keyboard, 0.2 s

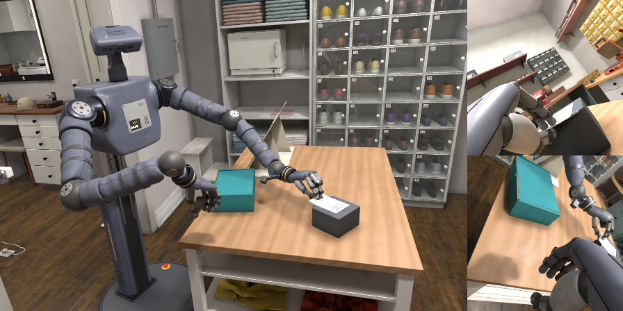R -142 542 959, 0 100 -4, 59 3 81, 30, tips 15 24 124, 21 69 125, 4 69 125, -12 70 122, -28 72 109. L 254 600 1107, 48 60 -64, -38 80 46, 2, tips 15 -37 124, 24 -53 126, 7 -55 125, -10 -40 64, -21 -39 58. Base. Camera 1523, -3 36 93, 100 7 0

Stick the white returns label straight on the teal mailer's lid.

R> x1 L> x2 thumb 0 1 1 middle -1 1 -1 ring 0 0 -2 little 0 -1 -1
